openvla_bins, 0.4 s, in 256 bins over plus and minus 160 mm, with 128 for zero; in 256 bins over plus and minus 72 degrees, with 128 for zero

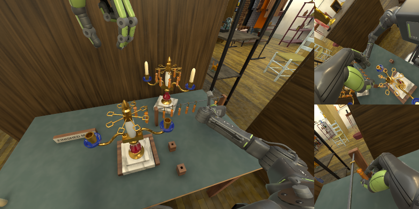R 355 9 742, 16 -20 97, 98 12 -13, 2, tips 15 35 124, 15 61 125, 6 44 71, -10 40 62, -21 40 56. L -96 -128 239, 0 74 67, -99 -7 8, 36, tips 15 -21 124, 24 -72 125, 6 -73 125, -10 -40 66, -21 -39 60. Base. Head -15 42. Camera 572, 0 -74 -67

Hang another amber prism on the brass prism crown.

128 127 127 128 128 128 1 128 128 128 128 128 128 128 128 125 128 128 125 127 128 127 128 128 128 128 128 128 97 128 128 128 128 128 128 128 128 128 128 128 128 128 128 128 128 128 128 128 128
